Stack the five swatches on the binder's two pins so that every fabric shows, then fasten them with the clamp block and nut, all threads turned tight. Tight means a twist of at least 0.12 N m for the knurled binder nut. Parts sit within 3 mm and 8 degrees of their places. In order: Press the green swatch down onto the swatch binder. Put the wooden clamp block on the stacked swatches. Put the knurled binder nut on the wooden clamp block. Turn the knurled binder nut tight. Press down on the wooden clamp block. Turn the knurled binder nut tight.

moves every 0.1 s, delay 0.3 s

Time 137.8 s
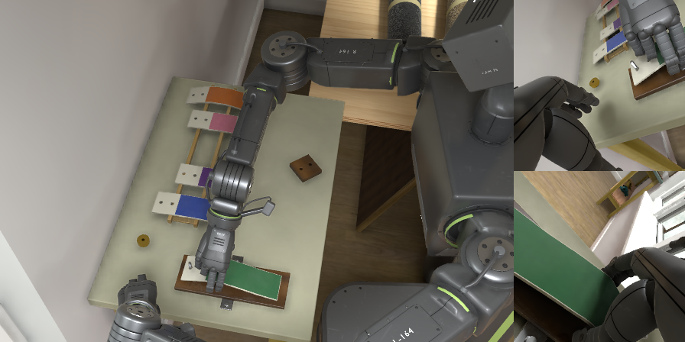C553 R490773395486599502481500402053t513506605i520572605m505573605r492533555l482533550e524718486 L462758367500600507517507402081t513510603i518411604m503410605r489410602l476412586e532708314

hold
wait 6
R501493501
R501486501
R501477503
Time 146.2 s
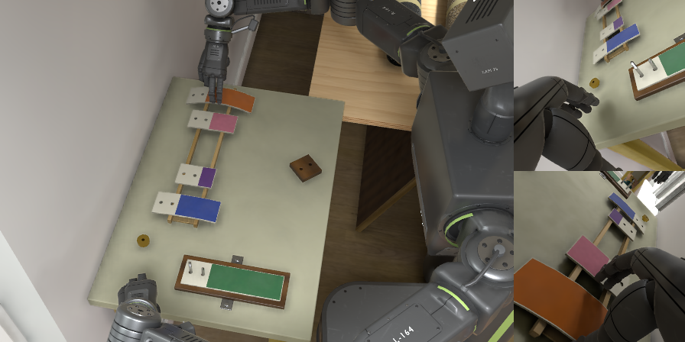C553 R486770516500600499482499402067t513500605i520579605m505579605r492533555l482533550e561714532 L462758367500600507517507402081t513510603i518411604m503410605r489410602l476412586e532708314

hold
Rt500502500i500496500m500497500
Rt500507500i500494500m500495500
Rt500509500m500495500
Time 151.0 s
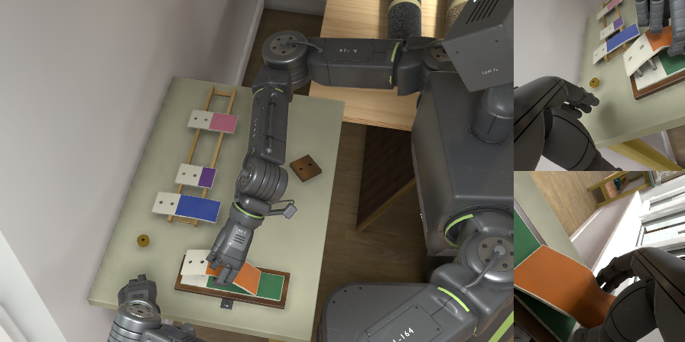C553 R492766394461592507482500402045t512511604i520569605m505569605r492534554l482533549e525718487 L462758367500600507517507402081t513510603i518411604m503410605r489410602l476412586e532708314

hold
R501499502
hold
hold
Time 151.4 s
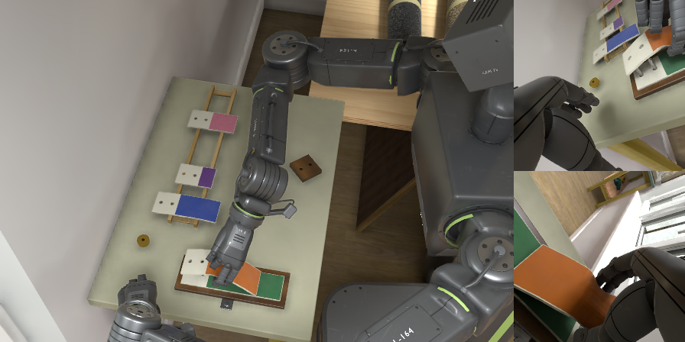C553 R492766394461592507481500402045t512511604i520569605m505569605r492534554l482533549e525718487 L462758367500600507517507402081t513510603i518411604m503410605r489410602l476412586e532708314

R500499501
R499500502500501500500
R499501502
R500503501
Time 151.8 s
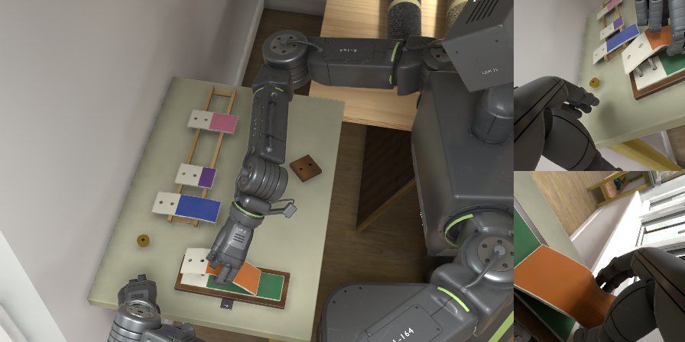C553 R492765394461592507482500402045t512511604i520569605m505569605r492534554l482533549e525718487 L462758367500600507517507402081t513510603i518411604m503410605r489410602l476412586e532708314

R501505501
R502505500
R502506501
R502506501
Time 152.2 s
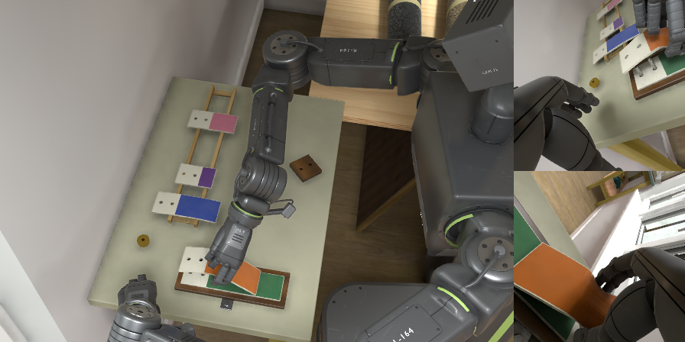C553 R492766394462592508481500402045t512511604i520569605m505569605r492534554l482533549e525718487 L462758367500600507517507402081t513510603i518411604m503410605r489410602l476412586e532708314

R502506501
R502506500
R501506500
R501505500
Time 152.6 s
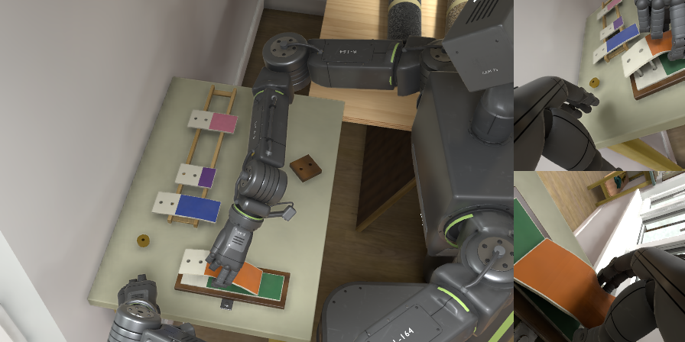C553 R492768394462592508481500402045t512511604i520569605m505569605r492534554l482533549e525720487 L462758367500600507517507402081t513510603i518411604m503410605r489410602l476412586e532708314

R501503501
hold
hold
hold
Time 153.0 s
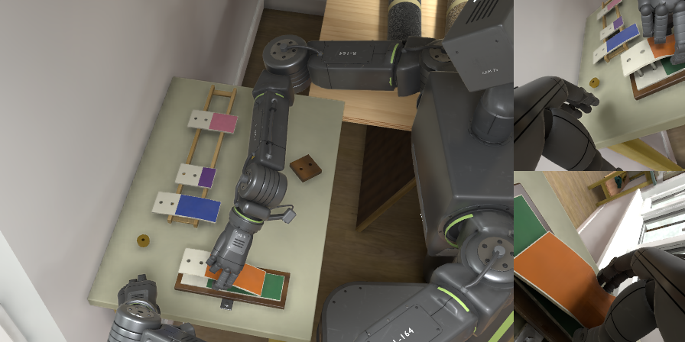C553 R492770394462592508481500402045t512511604i520569605m505569605r492534554l482533549e525721487 L462758367500600507517507402081t513510603i518411604m503410605r489410602l476412586e532708314

R503499500
R504499499
hold
R502499501
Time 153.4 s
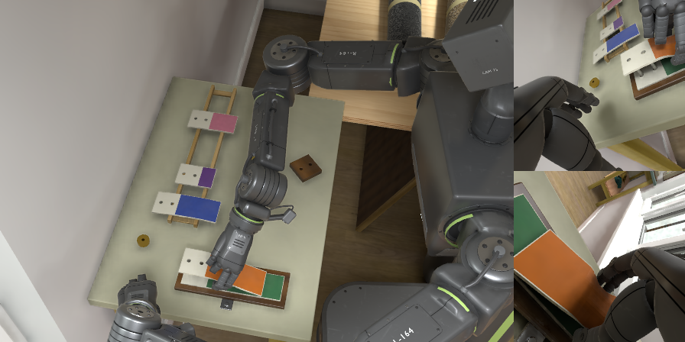C553 R492771394462592508481500402045t512511604i520569605m505569605r492534554l482533549e525721487 L462758367500600507517507402081t513510603i518411604m503410605r489410602l476412586e532708314

hold
R499499502
R499499500
R500499499
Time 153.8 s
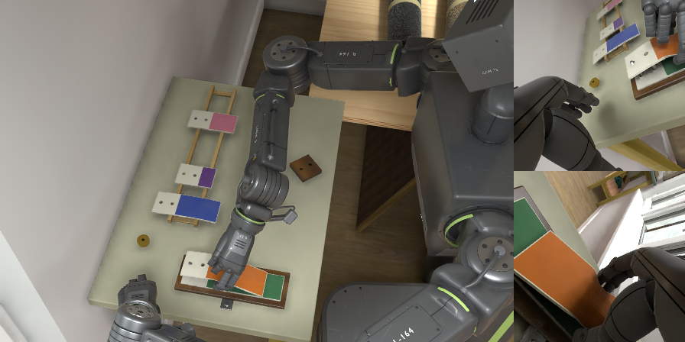C553 R493770394462592508481500402045t512511604i520569605m505569605r492534554l482533549e525722487 L462758367500600507517507402081t513510603i518411604m503410605r489410602l476412586e532708314

hold
R502500500
R502500501
hold
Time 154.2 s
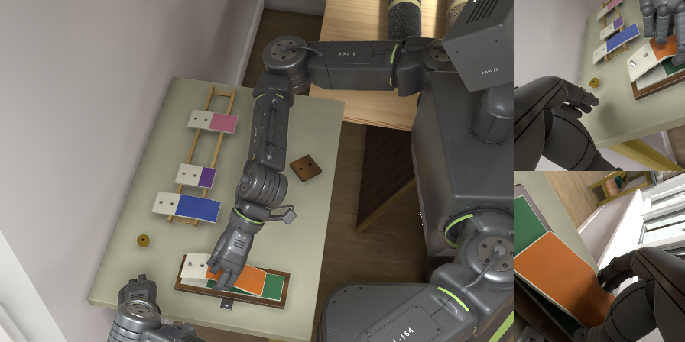C553 R493770394462592508481500402045t512511604i520569605m505569605r492534554l482533549e525721487 L462758367500600507517507402081t513510603i518411604m503410605r489410602l476412586e532708314

hold
hold
R501500501499500496500
R501501501498500491500
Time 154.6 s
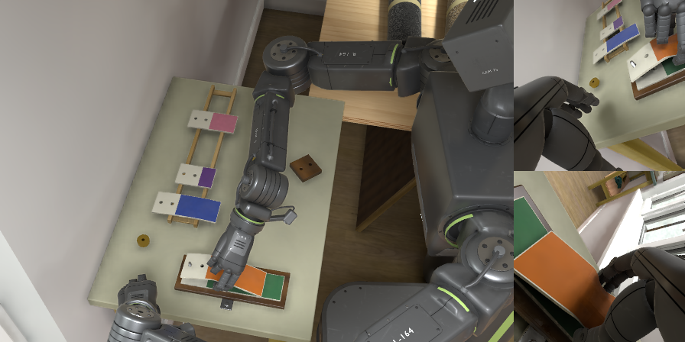C553 R493771394462592508481500402045t512511604i520569605m505569605r492534554l482533549e525722487 L462758367500600507517507402081t513510603i518411604m503410605r489410602l476412586e532708314

R500503501497500486500
R499504502496500482500
R499504501496500480500
R500504501496500479500e499499497
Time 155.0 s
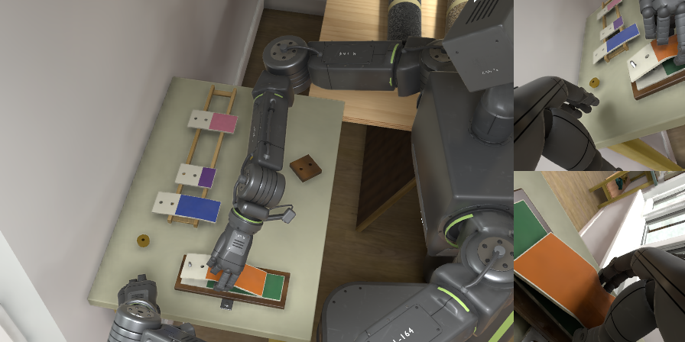C553 R493771394467594507481500402045t512511604i520569605m505569605r492534554l482533549e525721487 L462758367500600507517507402081t513510603i518411604m503410605r489410602l476412586e532708314

R500504501496499481500e499502495
R500503501496500484500e499503495
R501501501497500489500
R501500501
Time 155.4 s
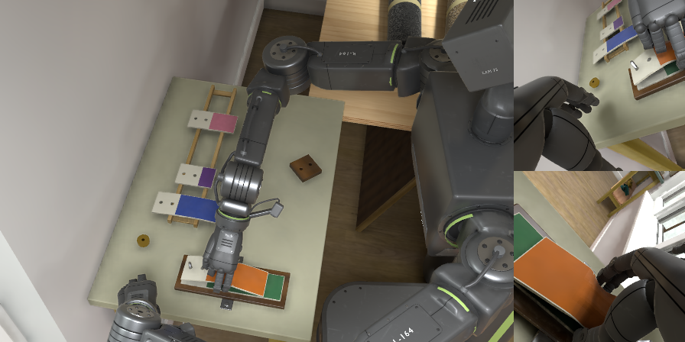C553 R493773394488599503481501402045t512511604i520569605m505569605r492534554l482533549e525721486 L462758367500600507517507402081t513510603i518411604m503410605r489410602l476412586e532708314

hold
hold
hold
hold
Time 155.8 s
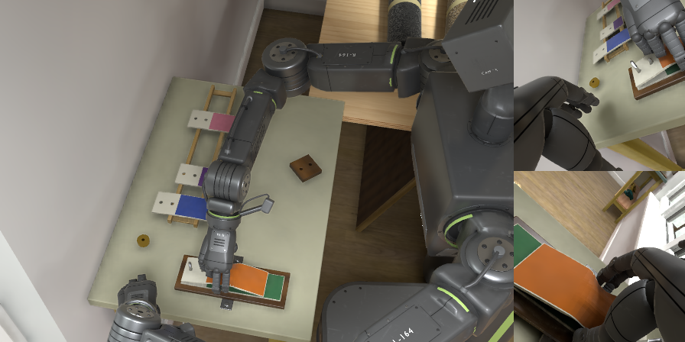C553 R493773394500600500481500402045t512511604i520569605m505569605r492534554l482533549e525722485 L462758367500600507517507402081t513510603i518411604m503410605r489410602l476412586e532708314

hold
Rt500499500i500501500m500501500
Rt500496500i500503500m500504500r500500501l500500501
Rt500493500i500506500m500506500
Rt500493500i500506500m500506500
Rm500504500
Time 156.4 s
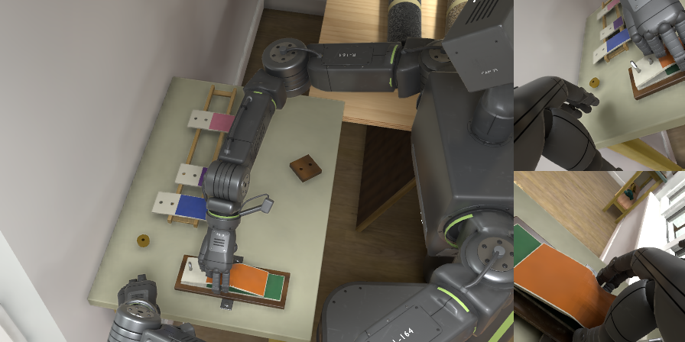C553 R493774394500600500481500402046t512510605i520569605m505569605r492534554l482533549e525722485 L462758367500600507517507402081t513510603i518411604m503410605r489410602l476412586e532708314

hold
hold
hold
R501496500t500497500i500504500m500503500
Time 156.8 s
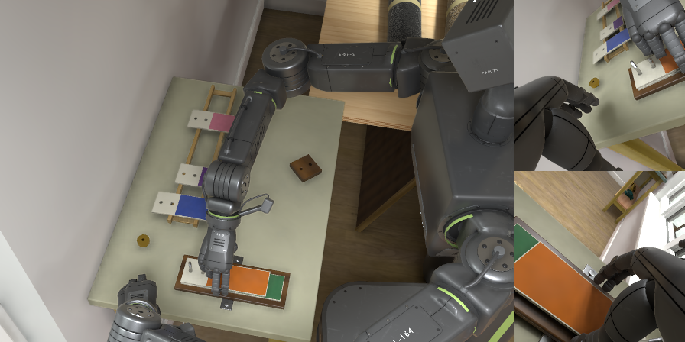C553 R493774394500600500481500402059t512503605i520575605m505575605r492534555l482533550e525722485 L462758367500600507517507402081t513510603i518411604m503410605r489410602l476412586e532708314

R501491500
R501479502i500503500m500503500
R499465505
R493461517
R484468533
R477482548
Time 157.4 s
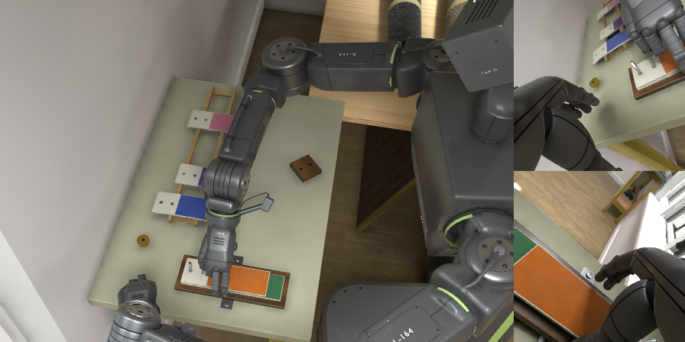C553 R493771394500600500481500402066t512500605i520579605m505578605r492534555l482533550e525721486 L462758367500600507517507402081t513510603i518411604m503410605r489410602l476412586e532708314

R472494558e512498531
R470501561e513501529
R469505563e513503526
R470506561e512505521
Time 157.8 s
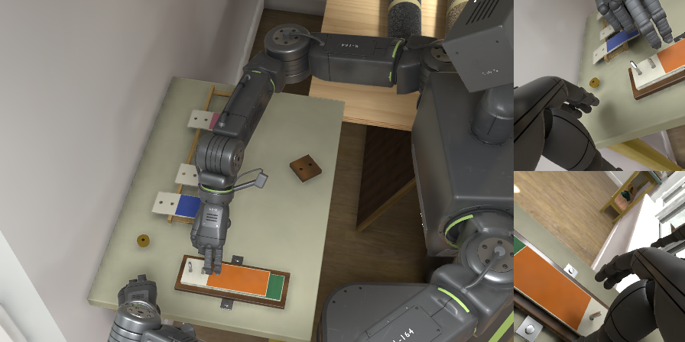C553 R489761402500600500481500402066t512500605i520579605m505579605r492534555l482533550e526716491 L462758367500600507517507402081t513510603i518411604m503410605r489410602l476412586e532708314

R472506557e509503516
R477505548
R483503536
R490502523
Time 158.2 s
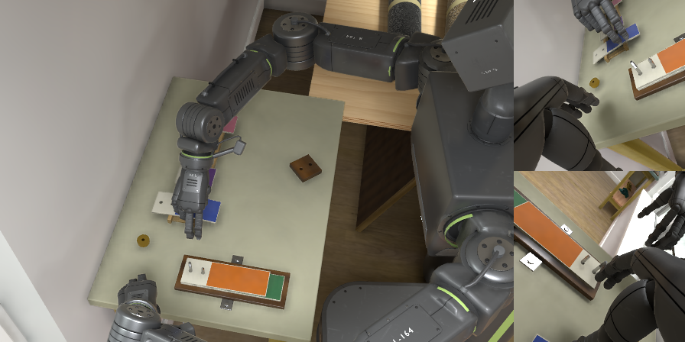C553 R479762421500600500481500402066t512500605i520579605m505579605r492534555l482533550e530717501 L462758367500600507517507402081t513510603i518411604m503410605r489410602l476412586e532708314

hold
hold
hold
hold
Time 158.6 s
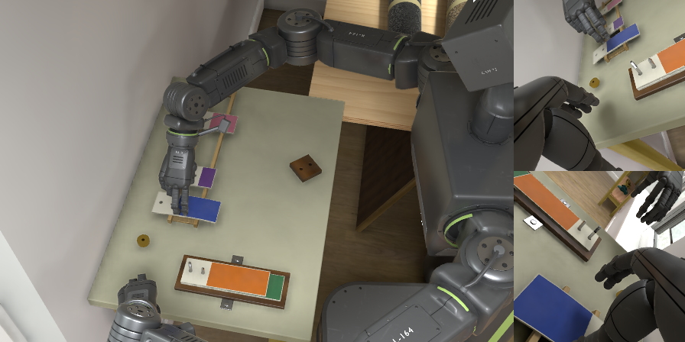C553 R472763435500600499481500402066t512500605i520579605m505579605r492534555l482533550e532718504 L462758367500600507517507402081t513510603i518411604m503410605r489410602l476412586e532708314

R501499501500499500500
R501500500
R501506500
R501514500
R501522500
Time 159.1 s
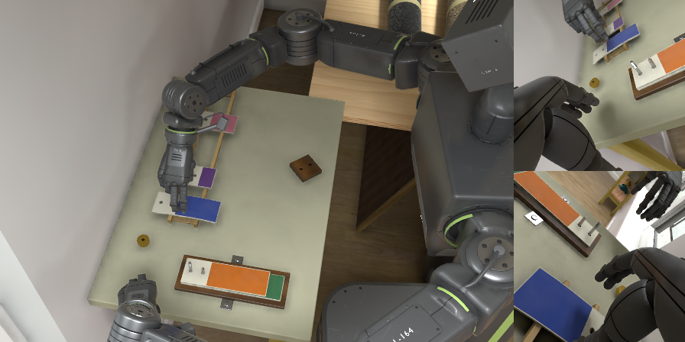C553 R472764436500600500482500402066t512500605i520579605m505579605r492534555l482533550e532718504 L462758367500600507517507402081t513510603i518411604m503410605r489410602l476412586e532708314

R501526500
R501525500
R501519500
R501512500
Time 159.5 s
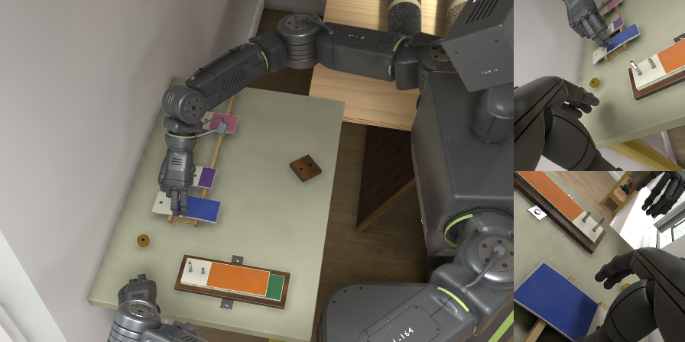C553 R472768436501600500482500402066t512500605i520579605m505579605r492534555l482533550e532719504 L462758367500600507517507402081t513510603i518411604m503410605r489410602l476412586e532708314

hold
hold
Rt500503500i500497500m500497500
Rt500505500i500495500m500495500
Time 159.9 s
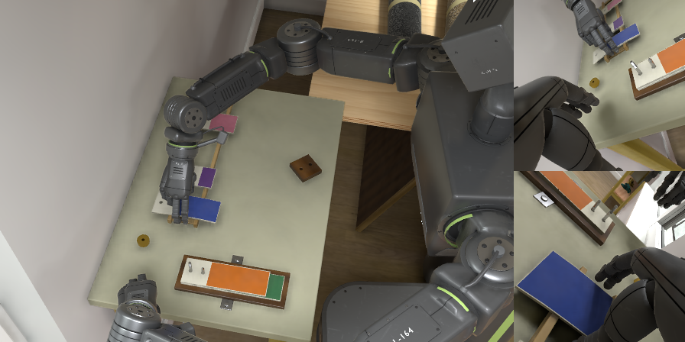C553 R471774436501600500482500402066t512500605i520579605m505579605r492534555l482533550e533723503 L462758367500600507517507402081t513510603i518411604m503410605r489410602l476412586e532708314

Ri500495500m500495500
Rt500505500i500495500m500495500
Rt500505500i500495500m500495500
Rt500501500i500499500m500499500
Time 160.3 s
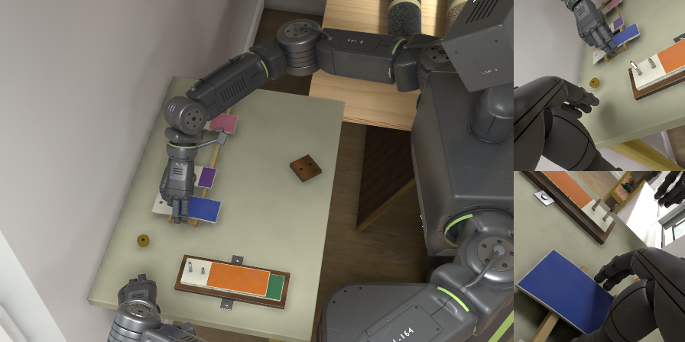C553 R471775436500600500482500402060t512503605i520576605m505576605r492534555l482533550e533723503 L462758367500600507517507402081t513510603i518411604m503410605r489410602l476412586e532708314

Rt500505500i500497500m500497500l500500499
Rt500501500l500500501
Rt500503500m500498500l501500500
Rt501507500i500495500m500496500r499500498l500500499
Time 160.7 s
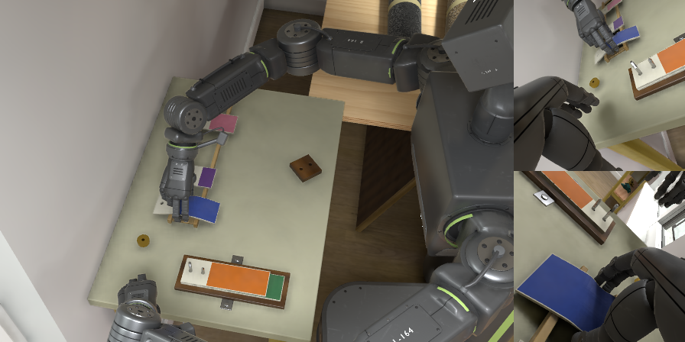C553 R471775436500600500482500402052t512507605i520571605m505572605r492534555l482533550e533723503 L462758367500600507517507402081t513510603i518411604m503410605r489410602l476412586e532708314

R501498501t501508500l501500498
R501494501500500501500i500497500r500500497
R502488500500500502500t500501500i499500500l500500498
R503476497501500504500t499498500i500502500m500501500r500500498l500500498
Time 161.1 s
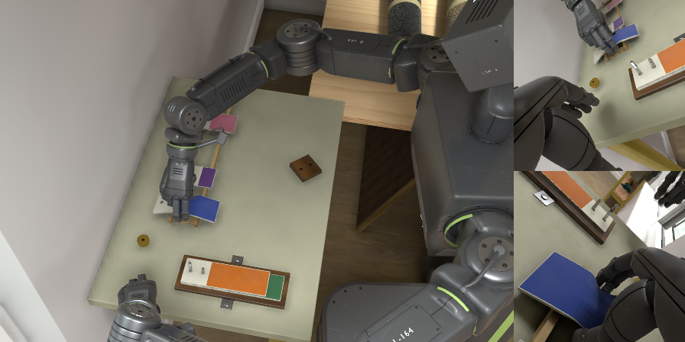C553 R471775436500600500482500402043t513512605i520568605m505568605r492534554l482533549e533723503 L462758367500600507517507402081t513510603i518411604m503410605r489410602l476412586e532708314

R506465492501500506500t499497500r500501499
R513463476502500508500t500497500m500502500e497479503
R522469459502500510500i500501500r500501501l500500501
R529481443502500511500t500498500
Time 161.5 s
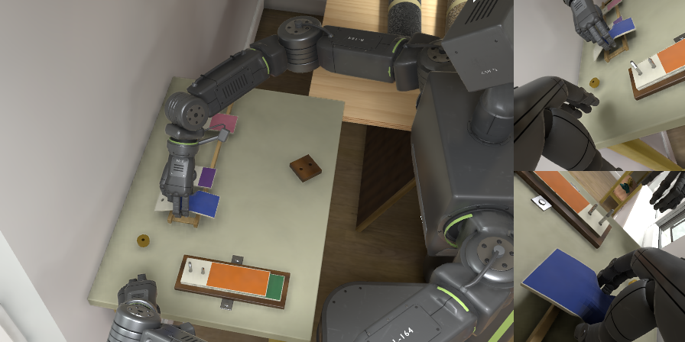C553 R472770435498600500482500402040t513514605i520567605m505567605r492534552l482533547e533722504 L462758367500600507517507402081t513510603i518411604m503410605r489410602l476412586e532708314

R532490435502500511500i500501500r500500502
R534496431501500510500l500500501
R533500433501500510500t500499500
R529504440501500509500
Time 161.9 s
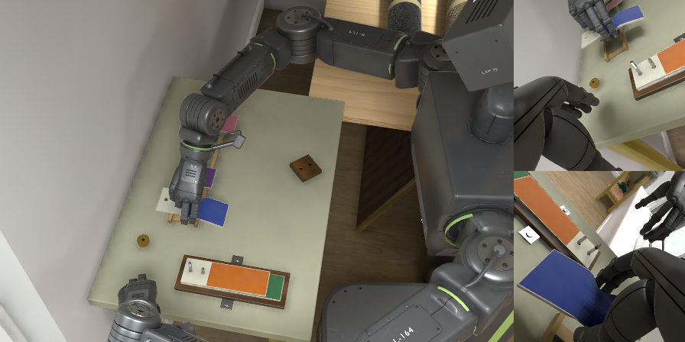C553 R478761423487599503482501402044t513512605i520568605m505568605r492535552l482533547e532716504 L462758367500600507517507402081t513510603i518411604m503410605r489410602l476412586e532708314

R524509450501500508500e487503466
R515513466r500500501l501500501e492506475
R508514481500500503500
hold
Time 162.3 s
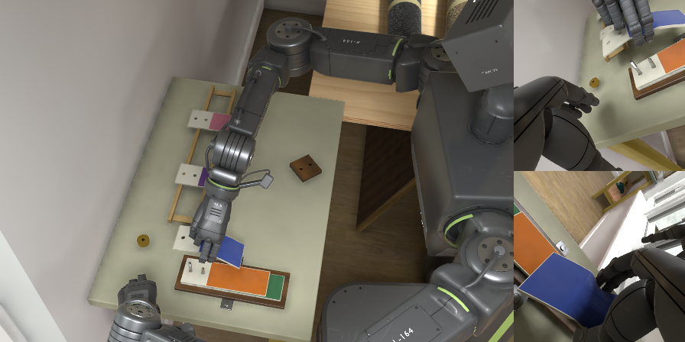C553 R487762402476597505481501402045t513511605i520569605m505568605r492534553l482533548e526715494 L462758367500600507517507402081t513510603i518411604m503410605r489410602l476412586e532708314

R501505499
hold
hold
hold
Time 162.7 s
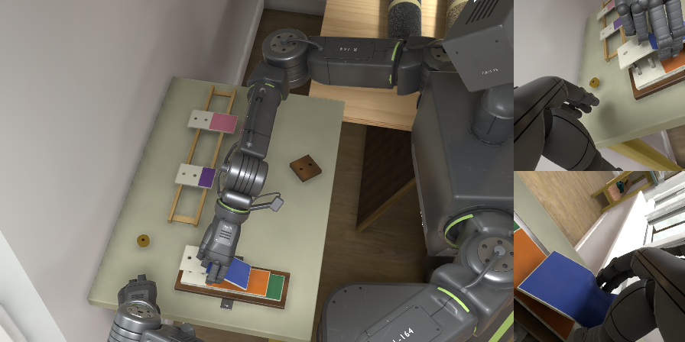C553 R489766395473596506481500402045t513511605i520569605m505568605r492534554l483533549e524717487 L462758367500600507517507402081t513510603i518411604m503410605r489410602l476412586e532708314

R500502501
R500505501500501500500
R500507501
R500507501
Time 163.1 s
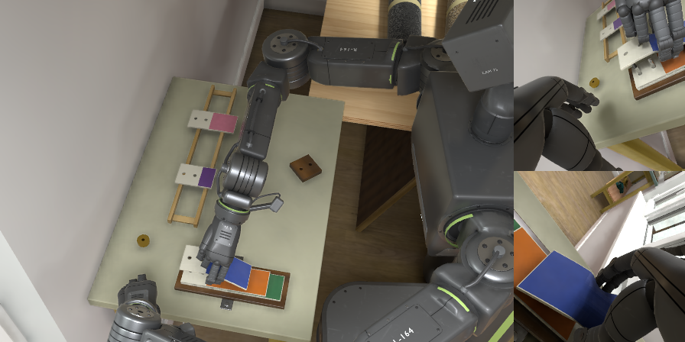C553 R489766395473596505481500402045t513511605i520569605m505568605r492534554l483533549e524718487 L462758367500600507517507402081t513510603i518411604m503410605r489410602l476412586e532708314

R500507501
R501507501
R501506501
R501506500
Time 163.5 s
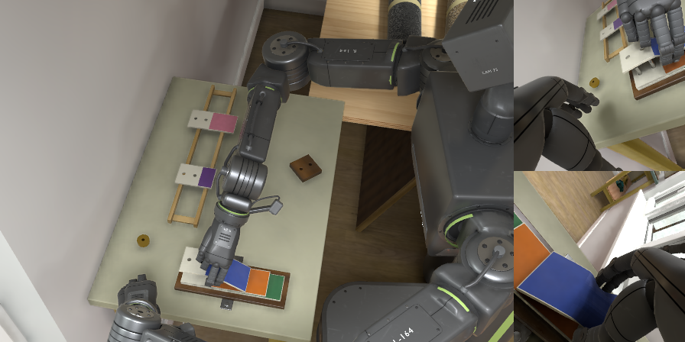C553 R489768395473596506481500402045t513511605i520569605m505568605r492534554l483533549e525719487 L462758367500600507517507402081t513510603i518411604m503410605r489410602l476412586e532708314

R501504500
hold
hold
hold
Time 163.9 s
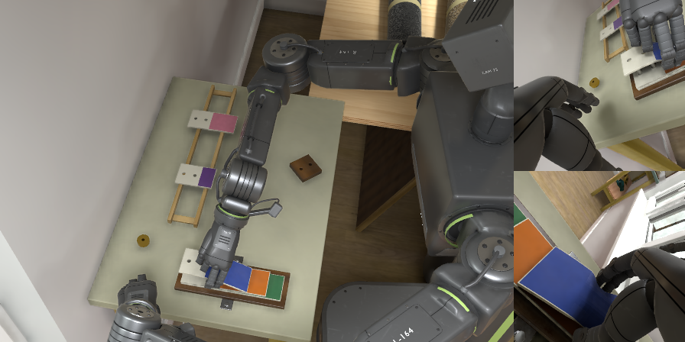C553 R489770395473596506481500402045t513511605i520569605m505569605r492534554l483533549e525720487 L462758367500600507517507402081t513510603i518411604m503410605r489410602l476412586e532708314

R503499501
R503499500
R503499501
R501499502
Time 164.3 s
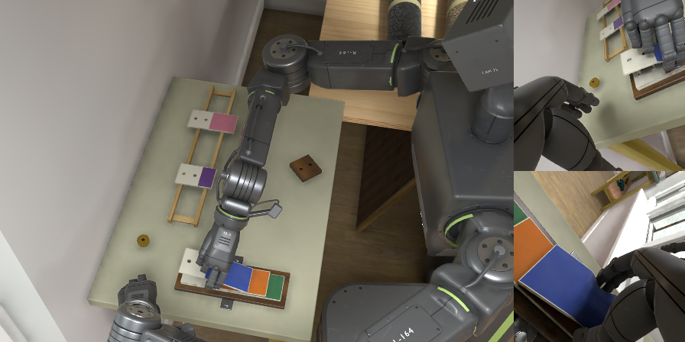C553 R489771395473596506481500402045t513511605i520569605m505569605r492534554l483533549e525720486 L462758367500600507517507402081t513510603i518411604m503410605r489410602l476412586e532708314

R500499502
R499500501
R500500499
hold
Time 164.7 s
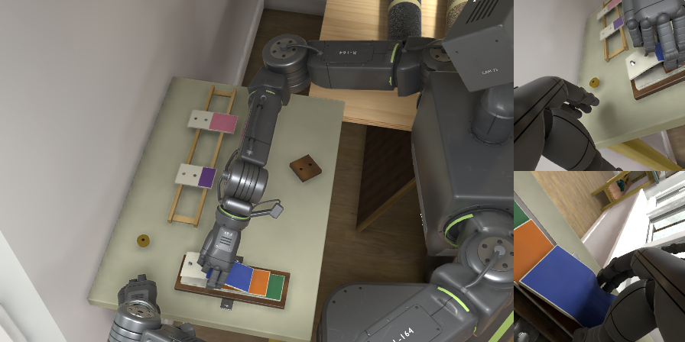C553 R489771395473596506481500402045t513511605i520569605m505569605r492534554l483533549e525720487 L462758367500600507517507402081t513510603i518411604m503410605r489410602l476412586e532708314

R502499499
R502499501
hold
hold
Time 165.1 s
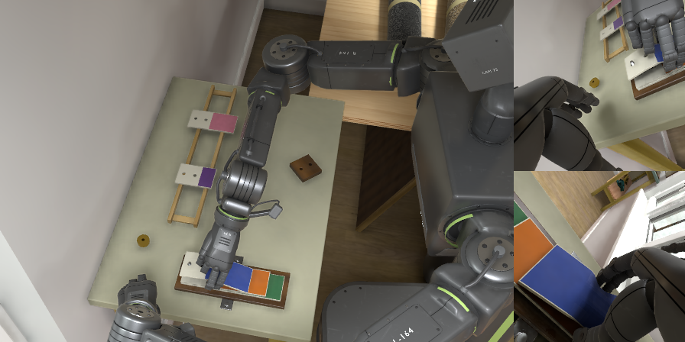C553 R489771395473596506481500402045t513511605i520569605m505569605r492534554l483533549e525721486 L462758367500600507517507402081t513510603i518411604m503410605r489410602l476412586e532708314

hold
hold
R501500501499500496500
R501501501498500491500
R501502501497500486500
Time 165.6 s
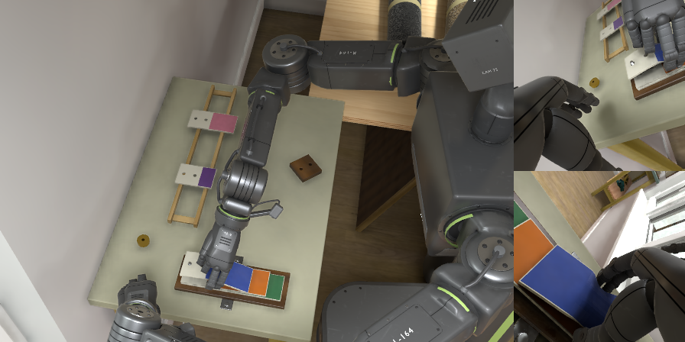C553 R489771395473596506481500402045t513511605i520569605m505569605r492534554l483533549e525721487 L462758367500600507517507402081t513510603i518411604m503410605r489410602l476412586e532708314

R500503501496500483500
R501503501496499482500
R501503501496499484500t500499500
Rt500498500i500502500m500502500
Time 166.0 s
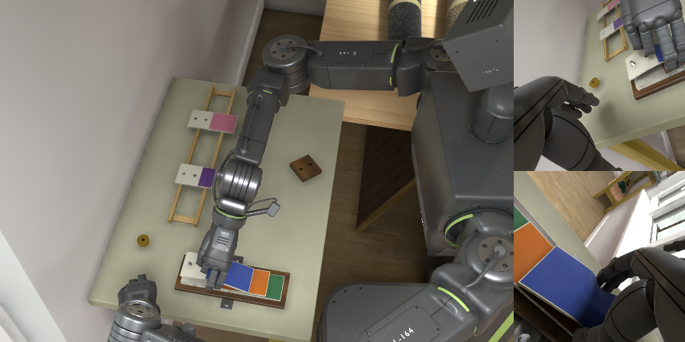C553 R489771395480598504481501402045t513511605i520569605m505569605r492534554l483533549e525721486 L462758367500600507517507402081t513510603i518411604m503410605r489410602l476412586e532708314

Rt500494500i500505500m500505500r500499501l500500501
R501500501500500498500t500493500i500507500m500507500
Rt500494500
hold
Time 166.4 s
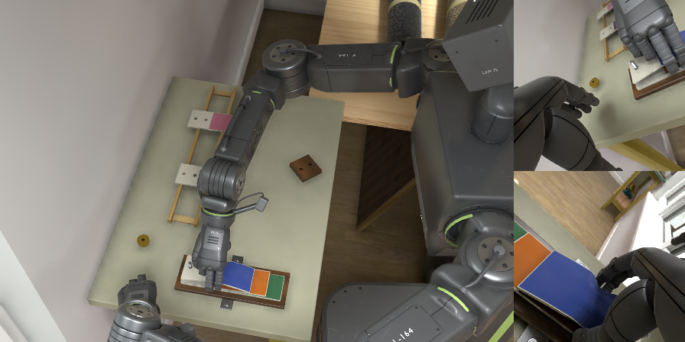C553 R490773395498600500481500402046t513510605i520569605m505569605r492534554l483533549e525723485 L462758367500600507517507402081t513510603i518411604m503410605r489410602l476412586e532708314

R501498500t500497500i500502500m500502500
R501492501t500496500i500503500m500504500
R501484502i500503500
R501470508e498483507
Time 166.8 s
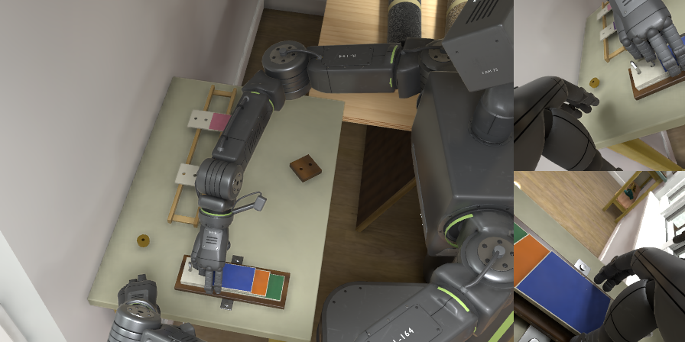C553 R490773395500600500482500402059t513503605i520576605m505575605r492533555l482533550e525723484 L462758367500600507517507402081t513510603i518411604m503410605r489410602l476412586e532708314

R500460518
R499465537
R498478555
R497493568
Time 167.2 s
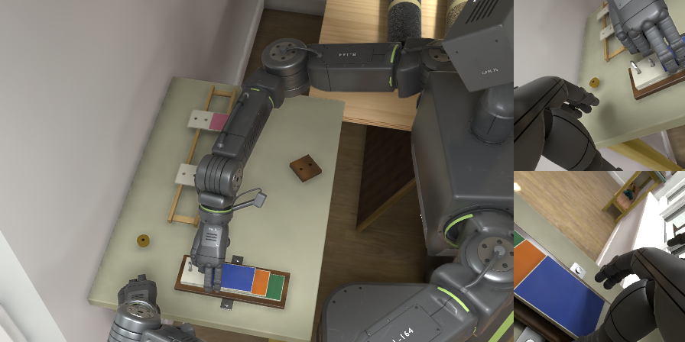C553 R490769395500600500482500402067t512500605i520579605m505579605r492533555l482533550e525721485 L462758367500600507517507402081t513510603i518411604m503410605r489410602l476412586e532708314

R496500574
R496504576e529500549
R496504576
R497505576
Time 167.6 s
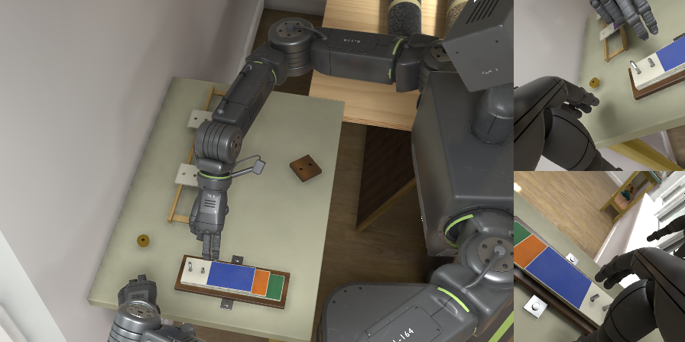C553 R489760409500600500481500402067t512499605i520579605m505579605r492533555l482533550e528716497 L462758367500600507517507402081t513510603i518411604m503410605r489410602l476412586e532708314

R497505575
R497505575
R496505575
R496505575e528496525
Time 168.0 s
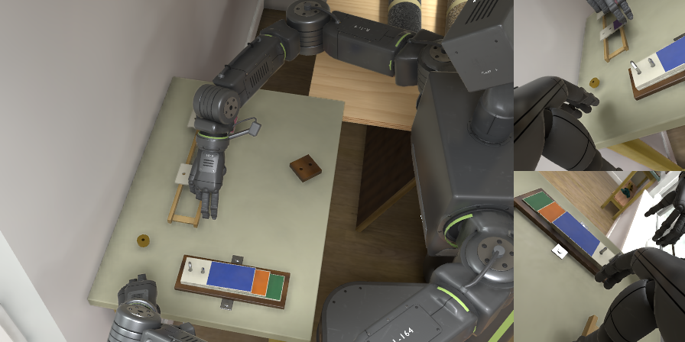C553 R487761433500600500481500402067t512499605i520579605m505579605r492533555l482533550e538717513 L462758367500600507517507402081t513510603i518411604m503410605r489410602l476412586e532708314

R496504575
R496504575
R496504574
R497504571
